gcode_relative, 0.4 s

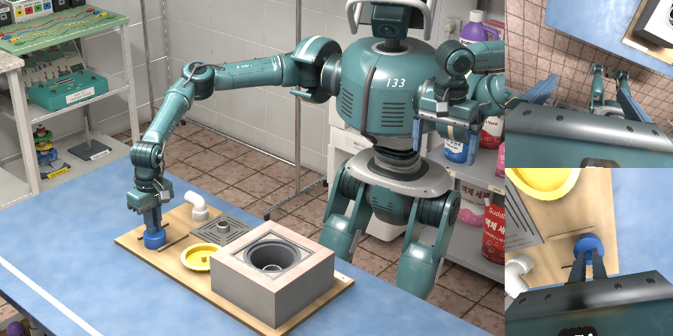R 568 -358 60, -1 0 -100, 99 -13 -1, 12. L 314 274 351, 0 0 -100, 0 -100 0, 110. Base. Camera 1670 795 1090, -70 -53 -48, -59 80 -2

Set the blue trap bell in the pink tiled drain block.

T1 G91 G1 X-1.7 Y28.1 Z35.6 A0.0 B0.0 C0.0 S0.0
